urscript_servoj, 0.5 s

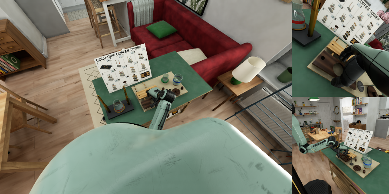R joints 61 3 110 27 -87 -45, 393 -344 47, 0 0 -100, 98 -18 0, 80, tips 20 6 148, 31 105 150, 8 105 150, -13 48 79. Torso joints 719. Camera 84 -41 833, 40 -30 -86, -60 -80 0
servoj([1.0622, 0.0560, 1.9123, 0.4785, -1.5265, -0.7899])
rq_move(78)
set_thumb([0.020, 0.006, 0.148])
set_index([0.031, 0.105, 0.150])
set_middle([0.008, 0.105, 0.150])
set_ring([-0.013, 0.048, 0.079])
set_torso([0.719])

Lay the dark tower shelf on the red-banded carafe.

servoj([1.0614, 0.0472, 1.8834, 0.4787, -1.4909, -0.8074])
rq_move(80)
set_thumb([0.020, 0.008, 0.148])
